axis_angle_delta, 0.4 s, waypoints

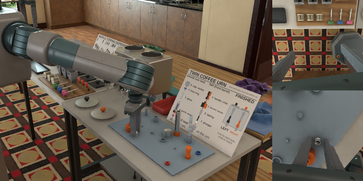R 461 -407 29, 0 0 -100, -97 -25 0, 34. L 420 472 432, 0 0 -100, 0 -100 0, 128. Base. Camera -402 -1267 790, 65 64 -41, 71 -71 1

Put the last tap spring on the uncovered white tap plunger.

right position: 0.0 0.0 0.0; rotation: -0.99 -0.09 -0.06 0.2; gripper: 0.0
left position: 0.0 0.0 0.0
base: 0.0 0.0 0.0
